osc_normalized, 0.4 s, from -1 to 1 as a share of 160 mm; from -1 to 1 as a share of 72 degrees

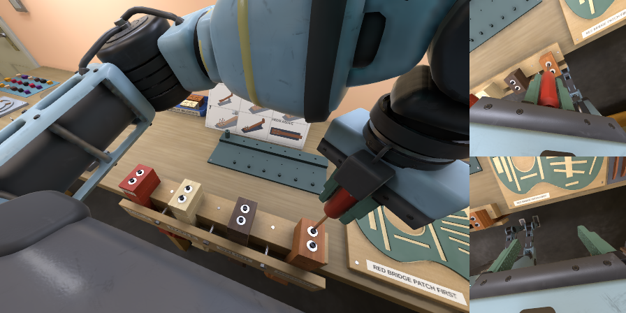R 291 -365 302, 0 0 -100, 0 -100 0, 110. L 343 -74 222, 1 1 -100, -65 -76 -1, 26. Base. Head 20 48. Camera 189 27 447, 63 23 -74, 34 -94 0

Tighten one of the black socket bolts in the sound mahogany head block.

[0.000, 0.000, 0.000, 0.000, 0.000, 0.000, -1.00, -0.005, -0.012, 0.003, 0.000, -0.004, 0.642, 1.00, 0.000, 0.000, 0.000, 0.000, 0.000]
